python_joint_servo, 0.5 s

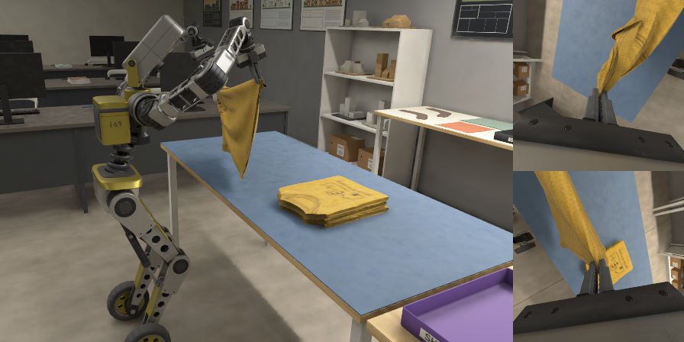R joints 142 53 -99 92 -72 103 -41, 436 -280 450, 41 1 -91, 90 -15 41, 5. L joints 138 52 -101 88 -76 98 -48, 474 293 427, 41 0 -91, -91 -11 -41, 3. Torso joints 378. Base. Camera -357 -1731 646, 45 83 -32, 88 -47 3
right.servo_j([2.482, 0.920, -1.725, 1.609, -1.262, 1.790, -0.722])
right.gripper.move(0.005)
left.servo_j([2.406, 0.907, -1.763, 1.537, -1.321, 1.711, -0.836])
left.gripper.move(0.003)
torso.move(0.378)
base.move(0.000, 0.000, 0.000)

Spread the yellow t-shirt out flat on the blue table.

right.servo_j([2.582, 0.885, -1.704, 1.461, -1.280, 1.871, -0.914])
right.gripper.move(0.000)
left.servo_j([2.475, 0.949, -1.726, 1.554, -1.301, 1.804, -0.924])
left.gripper.move(0.002)
